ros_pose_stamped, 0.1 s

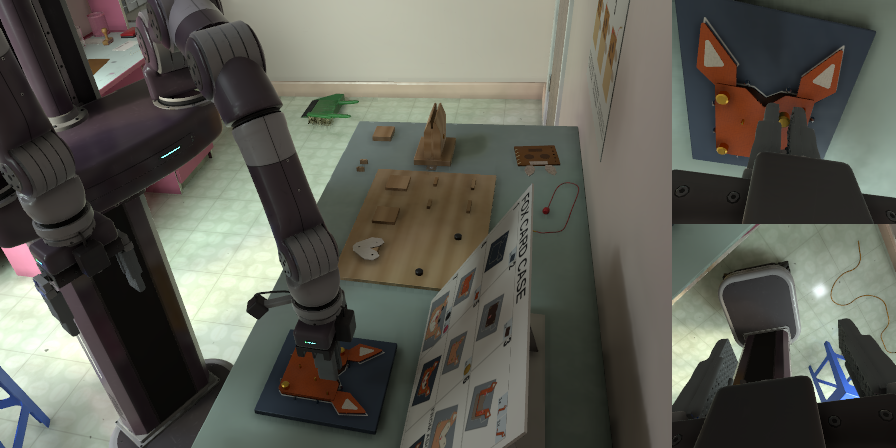R 287 -170 221, 0 0 -100, 0 -100 0, 94. L 514 22 57, 0 1 -100, 43 -90 -1, 11. Base. Camera 962 -363 746, -58 57 -59, 75 65 -11
right_pose: {position: {x: 0.2875, y: -0.1698, z: 0.2213}, orientation: {x: 1.000, y: 0.000, z: -0.001, w: 0.001}}
right_gripper: {position: 0.0940}
left_pose: {position: {x: 0.5144, y: 0.0220, z: 0.0573}, orientation: {x: -0.976, y: -0.219, z: -0.002, w: 0.005}}
left_gripper: {position: 0.0108}
base: {forward: 0.0000, left: 0.0000, turn_left: 0.000}

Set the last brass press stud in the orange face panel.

right_pose: {position: {x: 0.2874, y: -0.1697, z: 0.2212}, orientation: {x: 1.000, y: 0.000, z: -0.001, w: 0.001}}
left_pose: {position: {x: 0.5194, y: 0.0030, z: 0.0486}, orientation: {x: -0.976, y: -0.219, z: -0.004, w: 0.001}}
left_gripper: {position: 0.0000}
base: {forward: -0.0001, left: 0.0001, turn_left: 0.000}
